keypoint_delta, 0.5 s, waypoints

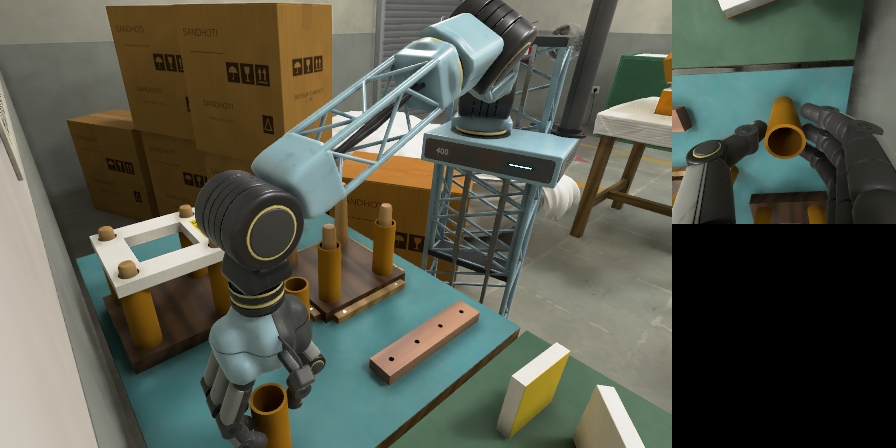R -86 455 344, 0 100 -1, -84 -1 -54, 45, tips 0 -34 176, 30 30 177, 0 34 178, -30 30 178. Base. Camera 1453, 0 47 88, 100 0 0

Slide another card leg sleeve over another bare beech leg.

R499454505488500492514500509t500506499i500498500m500493499r500498500 B500500500
